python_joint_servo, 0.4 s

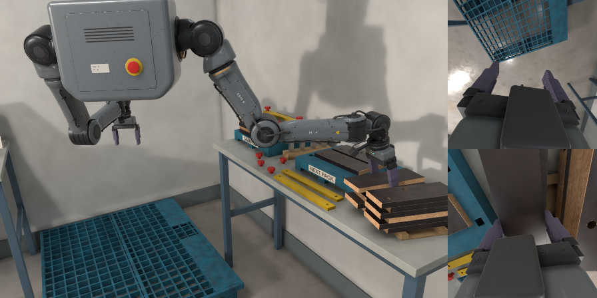R joints 2 25 90 71 -19 -81 1, 88 -826 964, 8 -25 -97, -95 -30 0, 88. L joints 16 -1 -5 86 3 -102 2, 525 214 977, 0 0 -100, 0 -100 0, 94. Torso joints 613. Base. Camera -1071 -361 1501, 94 7 -34, 6 -100 -5
right.servo_j([0.027, 0.431, 1.573, 1.239, -0.323, -1.412, 0.015])
right.gripper.move(0.088)
left.servo_j([0.288, -0.012, -0.083, 1.495, 0.055, -1.783, 0.029])
left.gripper.move(0.094)
torso.move(0.613)
base.move(0.000, 0.000, 0.000)

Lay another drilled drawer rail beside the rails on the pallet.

right.servo_j([0.100, 0.388, 1.604, 1.314, -0.489, -1.477, -0.135])
right.gripper.move(0.078)
